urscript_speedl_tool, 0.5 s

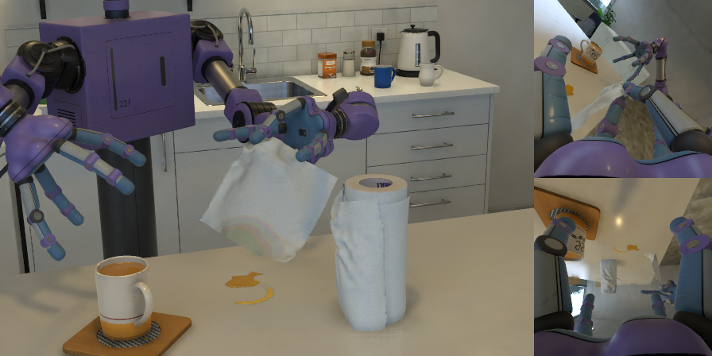R -289 433 1306, 67 74 2, 50 -48 72, 195, tips 0 -110 179, 110 0 179, 0 109 179, -110 0 179. L -23 396 1510, -74 4 -67, -4 -100 -2, 0, tips 0 13 183, 115 0 177, 3 -1 180, -116 0 177. Camera 1633, -1 29 96, 100 2 0

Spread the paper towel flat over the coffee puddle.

speedl(in_tool([0.000, 0.000, 0.000, 0.00, 0.00, 0.00]), a=5) # right
rq_move(0) # right
set_thumb([0.000, 0.000, 0.000]) # right
set_index([0.000, 0.000, 0.000]) # right
set_middle([0.000, 0.000, 0.000]) # right
set_ring([0.000, 0.000, 0.000]) # right
speedl(in_tool([-0.041, 0.092, -0.003, -0.01, -0.08, -0.02]), a=5) # left
rq_move(255) # left
set_thumb([0.000, 0.000, 0.000]) # left
set_index([0.000, 0.000, 0.000]) # left
set_middle([0.000, 0.000, 0.000]) # left
set_ring([0.000, 0.000, 0.000]) # left
